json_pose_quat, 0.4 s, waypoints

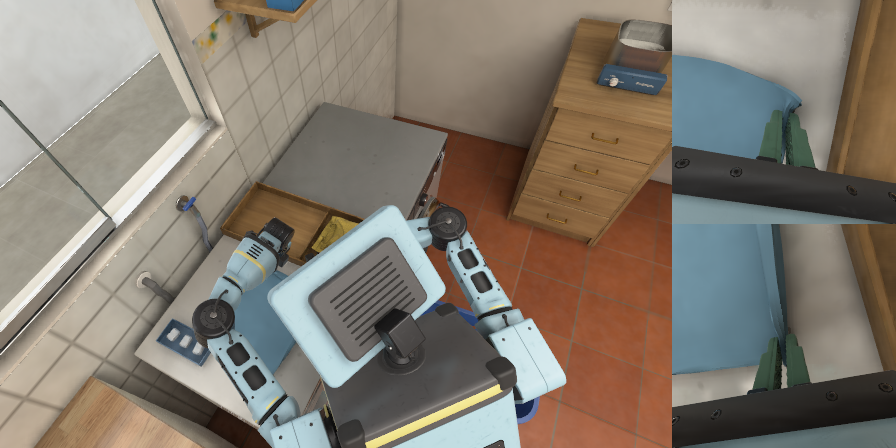R 466 112 880, 16 34 -93, 58 -79 -19, 7. L 625 219 882, 11 31 -94, 60 -78 -19, 7. Base. Camera -86 140 2023, 56 -13 -82, -35 -93 -10
{"right": {"position": [0.466, 0.112, 0.880], "rotation": [0.142, -0.938, -0.288, -0.131], "gripper": 0.007}, "left": {"position": [0.625, 0.219, 0.882], "rotation": [0.133, -0.937, -0.308, -0.100], "gripper": 0.007}, "base": [0.000, 0.000, 0.000]}

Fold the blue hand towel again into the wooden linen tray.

{"right": {"position": [0.465, 0.114, 0.894], "rotation": [0.141, -0.938, -0.288, -0.130], "gripper": 0.006}, "left": {"position": [0.624, 0.222, 0.895], "rotation": [0.134, -0.937, -0.308, -0.100], "gripper": 0.006}}
